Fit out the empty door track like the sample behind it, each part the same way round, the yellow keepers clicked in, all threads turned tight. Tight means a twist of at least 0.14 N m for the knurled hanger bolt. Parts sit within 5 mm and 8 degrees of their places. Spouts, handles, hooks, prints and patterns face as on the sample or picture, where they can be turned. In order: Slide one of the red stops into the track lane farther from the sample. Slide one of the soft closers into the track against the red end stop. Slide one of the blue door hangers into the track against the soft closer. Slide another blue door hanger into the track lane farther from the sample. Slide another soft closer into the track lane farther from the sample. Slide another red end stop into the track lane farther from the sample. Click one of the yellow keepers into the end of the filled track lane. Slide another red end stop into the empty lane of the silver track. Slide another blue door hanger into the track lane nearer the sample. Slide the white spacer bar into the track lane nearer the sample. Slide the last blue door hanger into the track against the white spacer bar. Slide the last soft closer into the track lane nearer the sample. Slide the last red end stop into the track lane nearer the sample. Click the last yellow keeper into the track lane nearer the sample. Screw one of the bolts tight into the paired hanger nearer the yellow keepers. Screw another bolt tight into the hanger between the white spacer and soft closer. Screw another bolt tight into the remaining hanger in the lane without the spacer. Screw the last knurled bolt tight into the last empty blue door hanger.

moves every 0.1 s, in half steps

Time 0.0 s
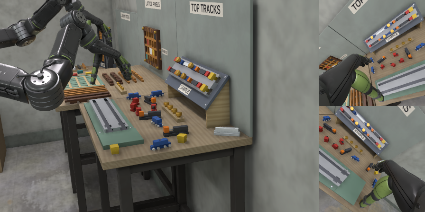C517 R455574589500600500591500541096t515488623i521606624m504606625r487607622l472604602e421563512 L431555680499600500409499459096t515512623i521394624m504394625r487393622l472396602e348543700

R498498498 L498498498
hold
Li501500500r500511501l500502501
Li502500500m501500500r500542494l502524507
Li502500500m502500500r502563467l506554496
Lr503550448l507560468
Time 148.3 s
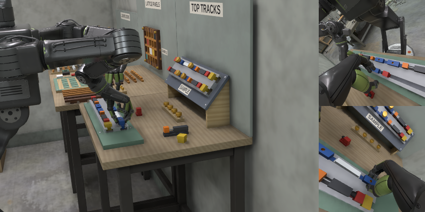C517 R457619617502600500595498530015t515532624i524562625m506562625r490543556l478542551e473542551 L447603669499600500541501591030t515476624i524431625m507431625r490459566l478461559e392544715

Rt500499500i500501500m500501500
Rt500497500i500503500m500503500
Rt500495500i500505500m500505500
Rt500493500i500507500m500506500r500500503l500499501
R500498498t500493500i500504500r500499504l501498505
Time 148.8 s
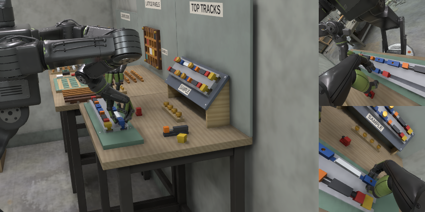C517 R457620617502600501595498530023t515529624i524567625m506566625r490543556l478542551e473543551 L447603669499600500541501591030t515476624i524431625m507431625r490459566l478461559e392544715

Rt500493500m500502500r500498507l500499504
Rr500499504l500499503
Rt500499500r500501503l500500502
Rt500502500r500500502
Rr500500502l501500502
hold
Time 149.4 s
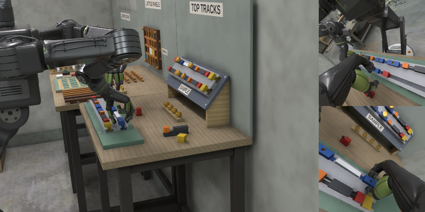C517 R457620617502600501595498530031t515524624i524570625m506570625r490541564l478540558e473542551 L447603669499600500541501591030t515476624i524431625m507431625r490459566l478461559e392545715

R499496496r500500501l501500502 L499498496
R499484496r500499501 L506498489500496500500
R501468492500498500500 L519498477500492500500
R508446474500494500500r500499501 L537496454500486500500
R519432452500492500500e501444429 L554496433500482500500
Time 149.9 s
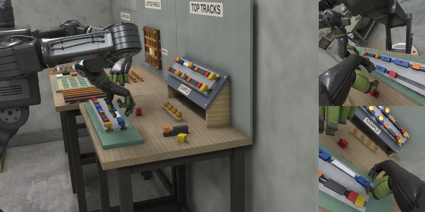C517 R459611614502600500594498533031t515524624i524570625m506570625r490540566l479540559e473538546 L453603662499600499534501594030t515476624i524431625m507431625r490459566l478461559e397545713

R527438431502492500500e498446397 L564496419500482500500
R533452416500492502500e489462378 L568498418500480500500
R534474409500490502500l500499500e479480370 L566498418500480498500
R534490409500490500500e469494371 L566498420498480498500
R534496411498490500500e460504375 L567498422498480498500e560498446
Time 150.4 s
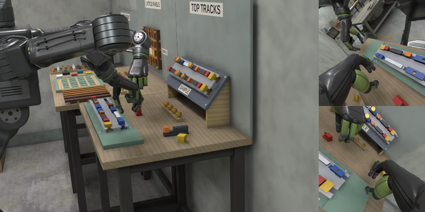C517 R468603593501600501592498540031t515524624i524570625m506570625r490540566l478539559e469529514 L470603642498600499518501598030t515476624i524431625m507431625r490459566l478461559e414545701

R533498414498490500500e449510374 L565498423500482498500e560498442
R535498413500492500500e437514383 L566496420500482498500e557500436
R534500411500492502500e425518388 L566498420498480498500e554504431
R534498411500490500500 L565496423500480498500e551504427
R535496413500490500500e414540406 L565496423500480498500e548504419
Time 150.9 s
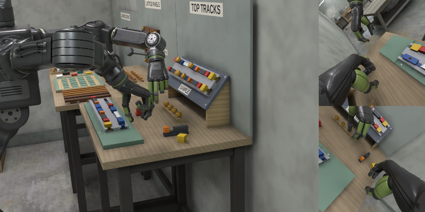C517 R479602566501600501587499549031t515524624i524570625m506570625r490540566l478539559e450533482 L491603618499600498497502600030t515476624i524431625m507431625r490459566l478461559e430545683

R535498413498492500500 L567498422498480498500
R535500413498492500500 L565504425498480500500
R533496418500490500500 L562518429500482498500
R528496425500490500500 L553536439500482498500
R518498448498492498500 L533552464500486498500
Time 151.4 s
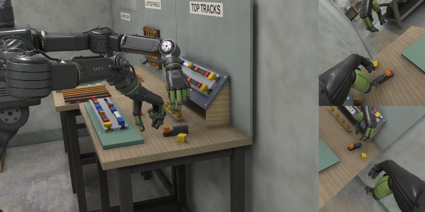C517 R488603543499600501583500556031t515524624i524570625m506570625r490540566l478539559e429544465 L508609598499600497480502598030t515476624i524431625m507431625r490459566l478461559e439550657

R510498474498494498500 L512556488
R503496491 L502540502500498498500
L498520502
L496506501
L496500501
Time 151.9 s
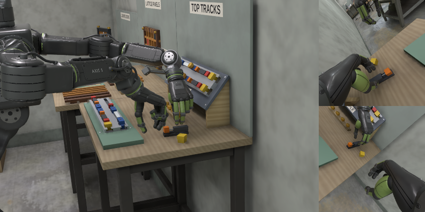C517 R489602541500600500582500558031t515524624i524570625m506570625r490540566l478539559e426545464 L509617598499600497478502598030t515476624i524431625m507431625r490459566l478461559e440556651

hold
hold
hold
hold
R497498505
L495496505
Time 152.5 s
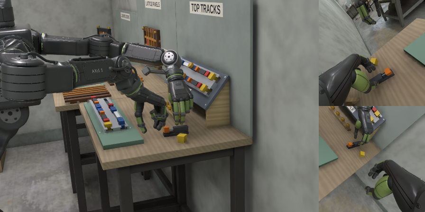C517 R489603541500600500582500557031t515524624i524570625m506570625r490540566l478539559e426545464 L509617598499600497478502598030t515476624i524431625m507431625r490459566l478461559e440556651

hold
R496498503
hold
hold
L496518501
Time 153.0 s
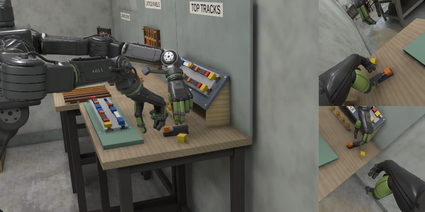C517 R489603541500600500582500558031t515524624i524570625m506570625r490540566l478539559e426545464 L509618598499600497478502598030t515476624i524431625m507431625r490459566l478461559e440556652

L496536501
L496532501
L496516501
L496506503
hold
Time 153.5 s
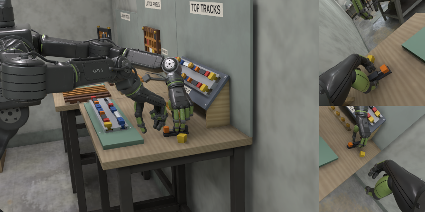C517 R489603541500600500582500557031t515524624i524570625m506570625r490540566l478539559e426545464 L509624598499600497478502598030t515476624i524431625m507431625r490459566l478461559e439561650

hold
Lt500496500i500504500m500505500
hold
Lt500496500i500504500m500505500
Lt500496500i500504500m500505500
Li500504500m500505500
